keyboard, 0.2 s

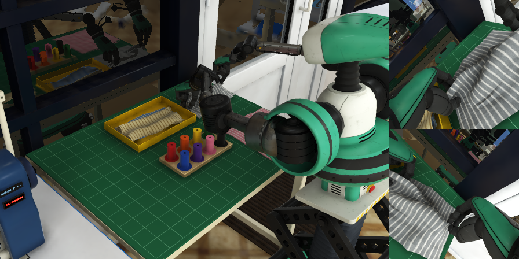R 143 903 1680, -3 100 2, -84 -4 54, 0, tips 14 41 123, 23 53 125, 6 53 124, -10 43 56, -22 42 51. L 12 949 1548, -1 100 1, 62 2 -78, 9, tips 16 -37 123, 23 -62 125, 6 -59 124, -10 -41 63, -21 -39 57. Base. Camera 1764, 2 57 82, 100 -4 0

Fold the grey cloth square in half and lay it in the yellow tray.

L> a1 x5 ring 0 0 -2 little 0 -1 -1
